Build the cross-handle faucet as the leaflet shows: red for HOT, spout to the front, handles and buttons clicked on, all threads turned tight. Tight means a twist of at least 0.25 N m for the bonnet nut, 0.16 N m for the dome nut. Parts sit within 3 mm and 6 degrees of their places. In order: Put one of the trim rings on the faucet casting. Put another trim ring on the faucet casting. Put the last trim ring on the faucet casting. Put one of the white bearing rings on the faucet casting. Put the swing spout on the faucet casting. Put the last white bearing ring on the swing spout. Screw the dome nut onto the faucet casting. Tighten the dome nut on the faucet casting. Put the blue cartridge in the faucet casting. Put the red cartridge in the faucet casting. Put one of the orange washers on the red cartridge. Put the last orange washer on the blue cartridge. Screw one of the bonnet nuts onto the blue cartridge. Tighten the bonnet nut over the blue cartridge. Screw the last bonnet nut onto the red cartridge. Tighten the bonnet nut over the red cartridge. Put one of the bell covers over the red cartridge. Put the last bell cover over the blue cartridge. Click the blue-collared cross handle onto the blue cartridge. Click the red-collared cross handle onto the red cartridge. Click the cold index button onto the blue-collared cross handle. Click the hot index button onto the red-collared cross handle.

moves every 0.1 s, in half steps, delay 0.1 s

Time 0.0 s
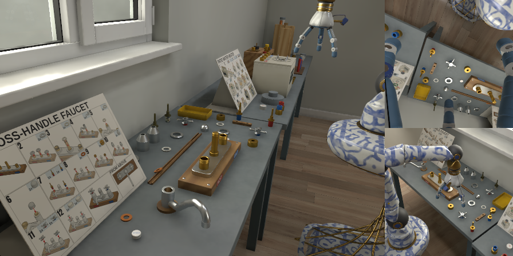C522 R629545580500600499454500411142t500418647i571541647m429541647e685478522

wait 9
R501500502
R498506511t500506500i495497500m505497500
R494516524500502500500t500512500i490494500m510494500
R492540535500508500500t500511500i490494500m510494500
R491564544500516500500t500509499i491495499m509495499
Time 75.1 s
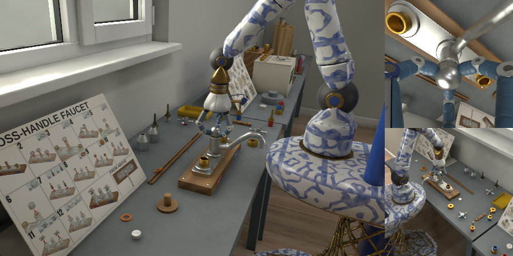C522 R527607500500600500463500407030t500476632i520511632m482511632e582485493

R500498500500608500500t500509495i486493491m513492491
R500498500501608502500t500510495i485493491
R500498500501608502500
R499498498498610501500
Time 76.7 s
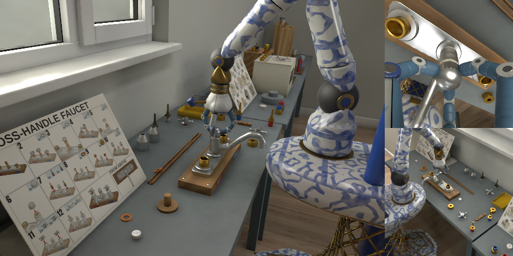C522 R528607501500600500543500590030t500477632i519512632m481511632e579484481

R499498496500608500500
R499498496498608501500
R499498498498606501500
R499498498500590500500
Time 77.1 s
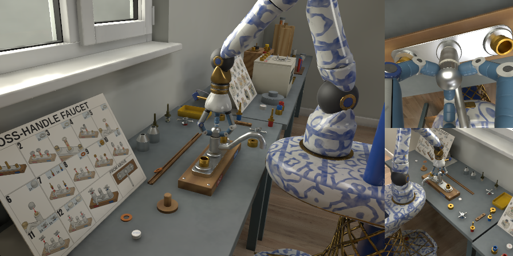C522 R528607501500600499595500532030t500477632i520512632m481512632e579485478

R499498498500570500500
R499498498500540500500
hold
hold
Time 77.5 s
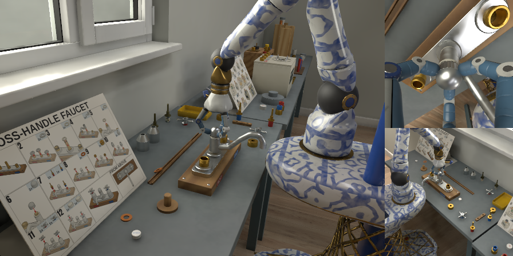C522 R528607501500600500599500490029t500477632i520512632m482512632e578485475

hold
Rt500504498i492496496m507495496
R499498498500496500500t500501500i499500500m501500500
Rt500499500i501500500m499500500
R500498500500492500500t500498500i501500500m499501500
R500500500500472500500t500498499i501500499m498501499
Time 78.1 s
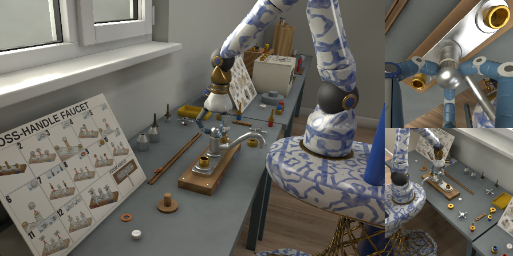C522 R528607501500600500600500491032t500476632i522513633m481512633e578485475

R500500500500446500500t500497499i501501499m498501499
R500500500500416500500t500496500i503501500m497502500
R499500503502394499500t500498500i503501499
R499500503502384499500m498501500
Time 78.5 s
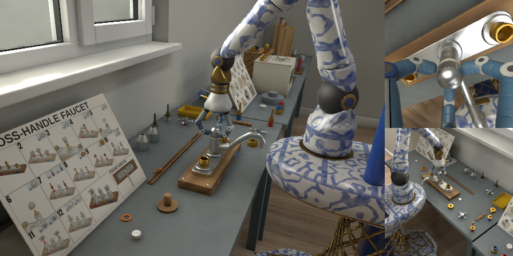C522 R528607500500600500596500528038t500472632i524514633m479513632e579485477

R498500501500382500500i501500500m498501500
R500500500500382500500t500500501m498500500
R501498502500382500500
R499498503502382499500i499500500
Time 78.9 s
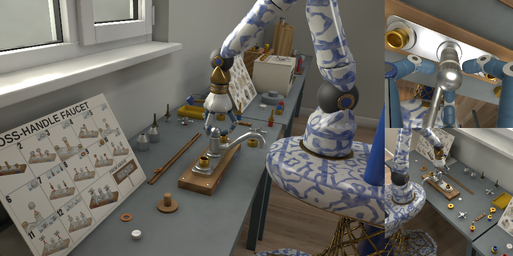C522 R527607501500600500541500591042t500471632i526514632m476515632e579485481

R498500501500382500500
R499500498500380500500
R500500500500382500500
R500500500502382499500
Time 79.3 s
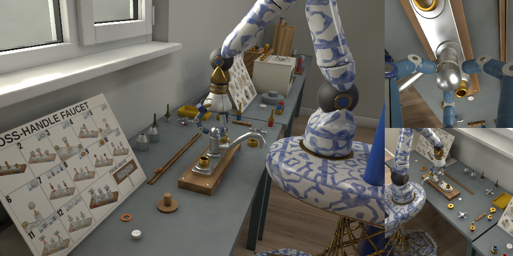C522 R527607501500600500457500590042t500471633i525514633m475514632e580484484

R498500501502384499500
R500498500500382500500
R500498500500382500500
R500500500502382499500
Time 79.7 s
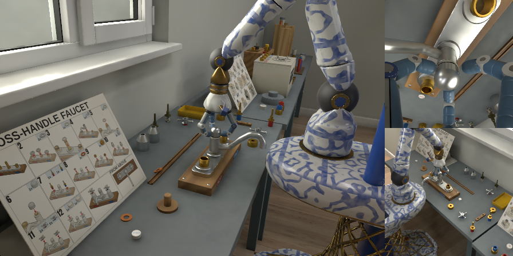C522 R527607501500600500403500525041t500471633i525514633m475514632e581484487

R499500498501382497500
R502500499499382498500
R502500499500382500500
R502500499500382500500
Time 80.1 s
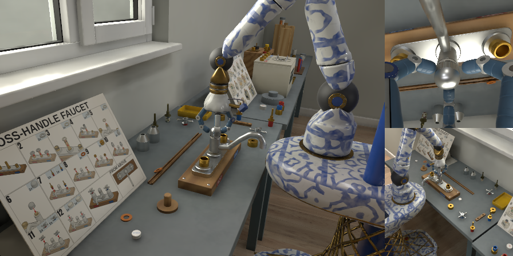C522 R527607500500600500412500452041t500471633i525514633m475514632e582484490

R500500500502386499500
R501500502502402499500
R500500500500424500500
R500500500500458500500
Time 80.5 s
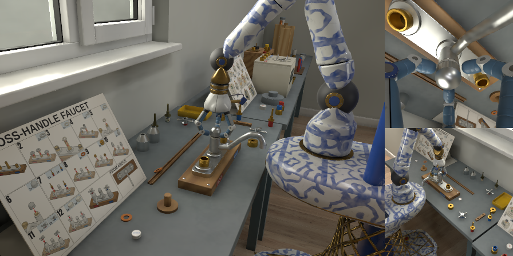C522 R527607500500600500486500401041t500471633i525514633m475514632e582485494

hold
hold
Rt500503500i498499500m502499500
Rt500505500i496498500m504498500
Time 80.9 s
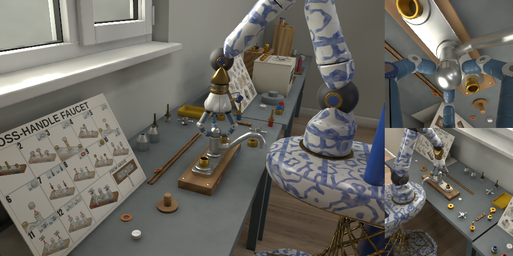C522 R527607500500600500504500400041t500471633i525514633m475514632e583485495

Rt500505500i496498500
Rt500499500i496498500m504498500
Ri498499500m504498501
Ri500500499m504497501
Rt500503499i496498498m502498498
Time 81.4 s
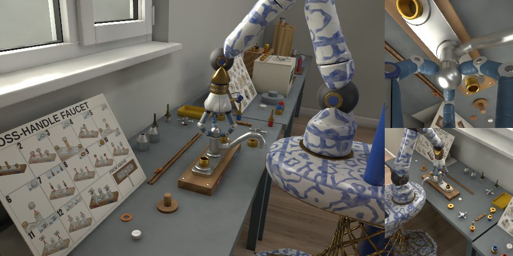C522 R527607500500600500504500400034t500473633i521512633m480512633e583485494

Rt500507497i491495495m507496495
R502500499500504500500m508496494
R500500500500526500500t500507496i490494494m509495494
R500498500500552500500i490494494m510495494
R500498500498580501500
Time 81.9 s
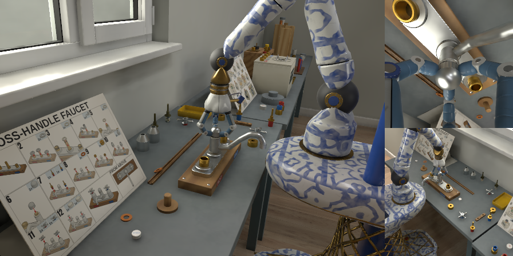C522 R527607500500600500491500400031t500475632i520511632m481511632e582485494

R500498500498600501500t500507497i489494494m510494494
R500498500500608500500t500508496i487494493m511493493
R500498500500608500500t500509495i486493491m512492492
R499498498501608502500t500510495i485493491m513492492
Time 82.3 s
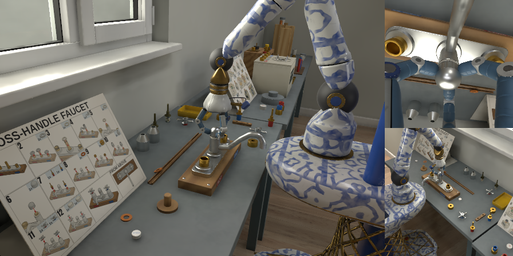C522 R527607501500600500428500431030t500475632i520511632m481511632e582485492

R500498500501610502500
R499498498498610501500
R499498498498608501500
R499498498500608500500
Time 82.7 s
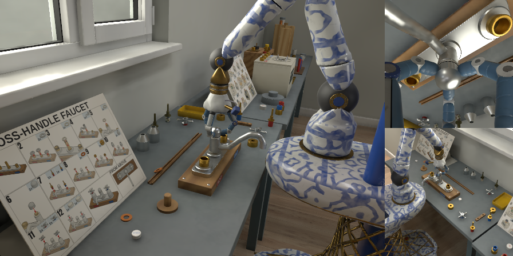C522 R527607501500600500400500504030t500475632i519511632m481511632e581484488

R499498498500610500500
R499498498501610502500
R499498498501610502500
R499498498498608501500
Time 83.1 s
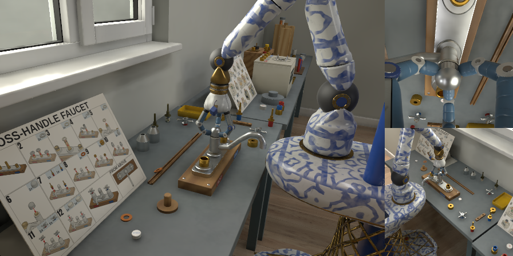C522 R527608501500600500434500575030t500476632i519512632m481511632e580484486

R499498498498608501500
R499498496500608500500
R499498496500610500500
R497498497500610500500
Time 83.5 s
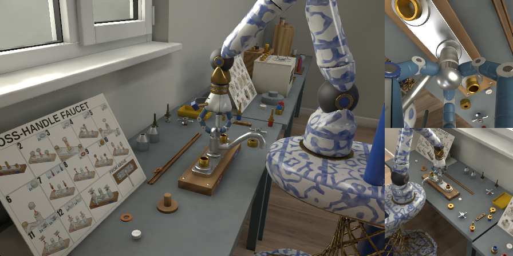C522 R528608501501600500507500600030t500476632i519512632m481512632e579485483

R497498499501610502500
R497498499501608502500i485492490
R499498496500608500500
R499498496498610501500
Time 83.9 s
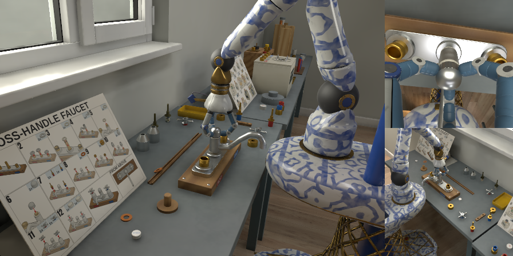C522 R528608501500600500577500564030t500476632i520512632m481512632e579485479

R499498498498606501500
R499498498500590500500
R497500499500570500500
R499498498500540500500
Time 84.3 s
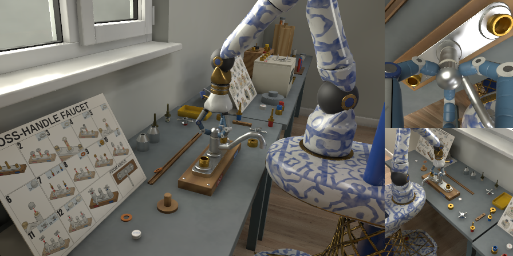C522 R528608501500600500600500498030t500476632i520512632m482512632e578485476

Ri484493489
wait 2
Rt500505497i491496495m507495496
Rt500499500i499500500m501500500
R499498498500496500500i501500500m499500500
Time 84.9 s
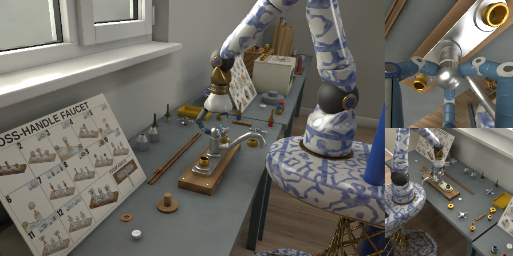C522 R528608501500600500599500487030t500476632i520512633m482512632e578485475

R499498498500492500500t500499500i501501500m499501500
R500500500500474500500t500498500i501501500m498501500
R500500500500448500500t500497500i501501500m498501500
R499500503500420500500t500496499i503501499m497502499
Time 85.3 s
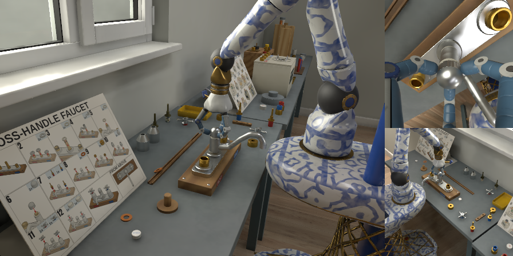C522 R528607500500600500600500500035t500474632i523514633m480513633e578485475

R499500503500398500500t500498500
R501500502502390499500m497501500
R500500500502386499500
R500500500500386500500
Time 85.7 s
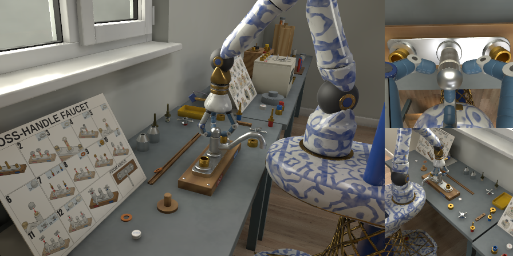C522 R528607501500600500574500568041t500471632i525515632m477515632e579485478

R499500503500388500500m499500500
R499498503500388500500
R498498501500388500500
R500500500500388500500
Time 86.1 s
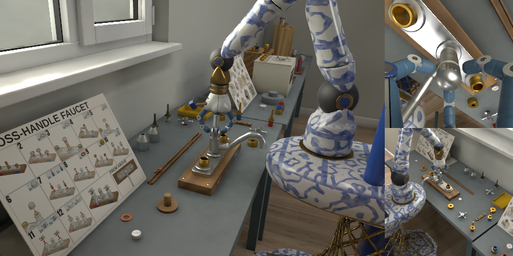C522 R527607501500600500499500600042t500471632i525515632m476515632e579485482

R500500500500386500500
R500500500502386499500
R498500501502386499500
R499500498500388500500
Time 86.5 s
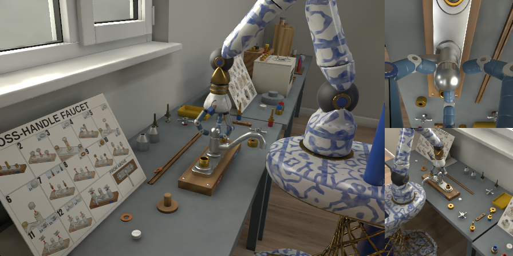C522 R527608501500600500433500574042t500471632i525515632m476515632e580484485

R500498500500388500500
R500498500500388500500
R500500500501386497500
R500500500502386499500
